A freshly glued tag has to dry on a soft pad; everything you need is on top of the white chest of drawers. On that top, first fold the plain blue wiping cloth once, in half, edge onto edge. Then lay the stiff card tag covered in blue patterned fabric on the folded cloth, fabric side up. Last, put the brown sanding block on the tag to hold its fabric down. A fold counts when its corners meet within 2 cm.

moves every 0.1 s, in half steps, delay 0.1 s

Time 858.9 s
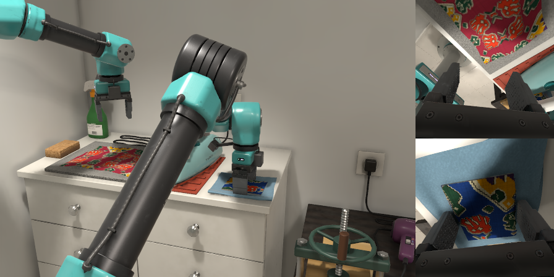C518 R524620509500600500532500595094 L430580538500600500593500537073

R509442492500502500500 L447524539500518502500
R521448481500504500500 L435532550498524502500
R543454463500508500500 L425534554498526502500
R566462442500512500500 L424536556501526504500
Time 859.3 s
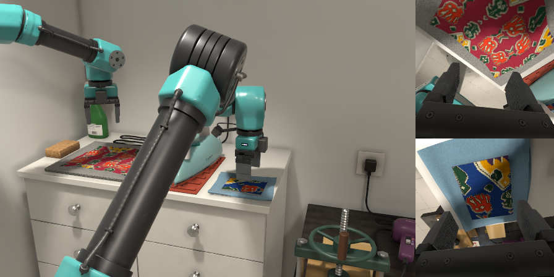C518 R527608506500600500534500594094 L417586547499600500597501523073

R574464434500514500500 L424534556501526504500
R578464431500516500500 L424534558500526502500
R578464431500516500500 L424536556500526502500
R576466431498514500500 L426538556501526504500
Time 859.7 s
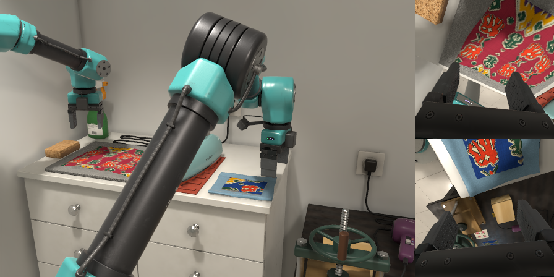C518 R544600491500600500545500589094 L400593560497600500600503503073

R578464431498514500500 L426538556501526504500
R580464431500516500500 L428540556501526504500
R576466431500516500500 L427542554500526502500
R572468434500514500500 L431544551500524502500
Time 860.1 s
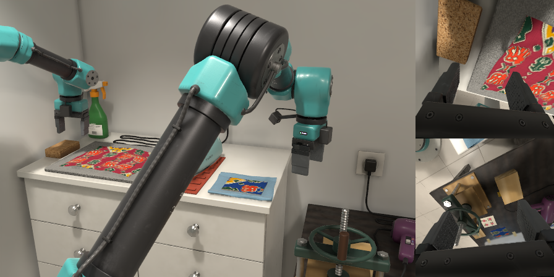C518 R561592476499600500555500584094 L384602572495600501598505482073

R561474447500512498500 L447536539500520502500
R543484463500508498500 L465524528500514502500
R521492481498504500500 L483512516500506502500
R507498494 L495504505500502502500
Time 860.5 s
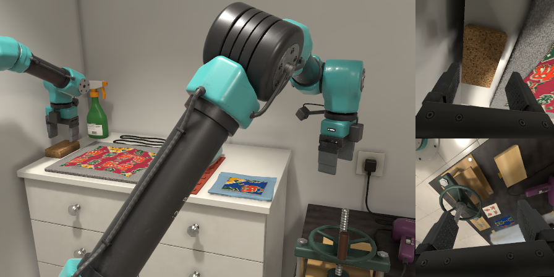C518 R573587466500600500561500579094 L373609580494600502595506470073

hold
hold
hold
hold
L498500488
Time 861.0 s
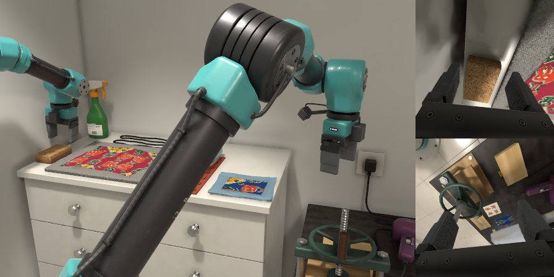C518 R573587466500600500561500579094 L373609580493600502595507469073

L493500475
L488500460
L486500450500502500500
L489498455
